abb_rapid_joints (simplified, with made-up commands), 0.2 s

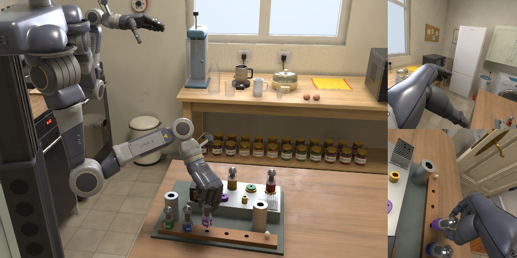R joints 40 17 -47 94 -24 -92 51, 465 -318 117, -14 -11 -98, 63 -77 0, 14, tips 15 25 124, 16 64 126, 7 44 65, -10 41 57, -21 40 52. L joints 82 39 -14 133 84 -92 42, 365 307 512, 58 -60 -55, -81 -44 -38, 96, tips 15 12 123, 21 -106 124, 4 -106 125, -13 -107 122, -28 -104 102. Torso joints 750. Base. Camera 281 -1220 797, 15 89 -42, 99 -17 -2
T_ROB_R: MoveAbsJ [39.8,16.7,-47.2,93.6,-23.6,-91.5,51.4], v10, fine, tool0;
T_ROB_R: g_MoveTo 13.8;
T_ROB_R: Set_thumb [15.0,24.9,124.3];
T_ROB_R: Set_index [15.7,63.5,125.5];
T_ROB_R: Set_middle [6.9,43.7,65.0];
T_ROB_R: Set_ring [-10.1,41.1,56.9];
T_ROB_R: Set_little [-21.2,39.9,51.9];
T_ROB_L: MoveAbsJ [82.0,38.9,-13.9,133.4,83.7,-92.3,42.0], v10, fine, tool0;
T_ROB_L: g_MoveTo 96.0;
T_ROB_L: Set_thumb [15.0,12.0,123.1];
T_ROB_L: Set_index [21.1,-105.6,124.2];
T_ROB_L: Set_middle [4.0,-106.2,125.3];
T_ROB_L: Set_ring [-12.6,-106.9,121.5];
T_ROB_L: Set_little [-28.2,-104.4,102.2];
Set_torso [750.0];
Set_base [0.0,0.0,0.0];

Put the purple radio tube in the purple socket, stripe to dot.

T_ROB_R: MoveAbsJ [45.3,15.0,-50.2,97.9,-20.9,-87.4,41.0], v150, fine, tool0;
T_ROB_R: g_MoveTo 0.0;
T_ROB_R: Set_thumb [15.8,36.3,121.4];
T_ROB_R: Set_index [16.9,52.5,122.3];
T_ROB_R: Set_middle [6.9,43.7,64.0];
T_ROB_R: Set_ring [-10.0,41.0,57.1];
T_ROB_R: Set_little [-21.0,40.8,51.6];
T_ROB_L: MoveAbsJ [82.0,38.9,-13.9,133.3,83.7,-92.3,42.0], v10, fine, tool0;
Set_base [-0.2,-0.1,0.0];
